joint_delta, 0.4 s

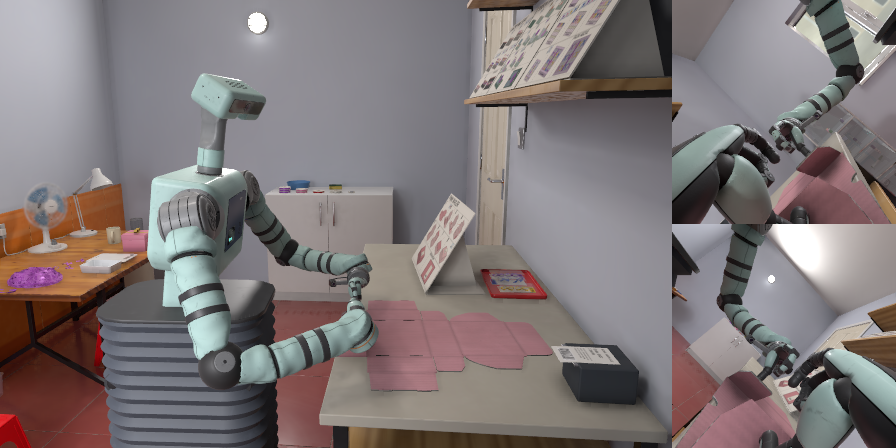R joints 21 31 -21 99 127 -73 -54, 411 -60 58, 2 68 -73, 2 73 68, 32, tips 12 9 91, 13 70 91, 5 36 62. L joints 25 37 -31 101 130 -59 -61, 410 42 59, 3 -68 -73, -3 73 -68, 33, tips 13 -8 91, 13 -70 91, 5 -37 63. Torso joints 224. Base. Camera 433 -1316 573, -5 98 -20, 100 5 -2

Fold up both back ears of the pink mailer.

R607651491519508445650499t501500500m500500500 L615651485524501438666499t500499500m500500500 B500500500
